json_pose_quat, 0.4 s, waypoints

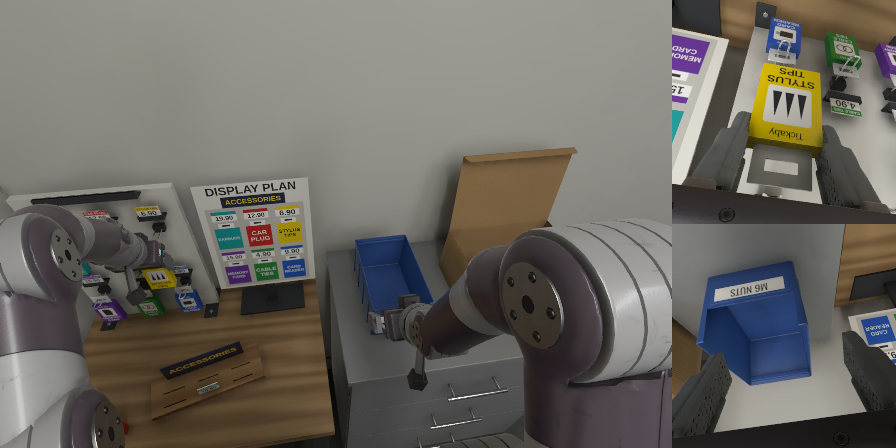R 370 -188 1049, 61 0 -80, 0 100 0, 94. L 572 332 1060, 50 6 -86, -6 100 4, 55. Base. Camera 24 -11 1648, 73 -10 -68, -14 -99 0
{"right": {"position": [0.370, -0.188, 1.049], "rotation": [0.320, -0.001, 0.947, 0.000], "gripper": 0.094}, "left": {"position": [0.572, 0.332, 1.060], "rotation": [0.261, -0.022, 0.965, 0.027], "gripper": 0.055}, "base": [0.000, 0.000, 0.000]}

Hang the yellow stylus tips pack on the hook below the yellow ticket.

{"left": {"position": [0.576, 0.334, 1.071], "rotation": [0.258, -0.002, 0.966, 0.000], "gripper": 0.052}}
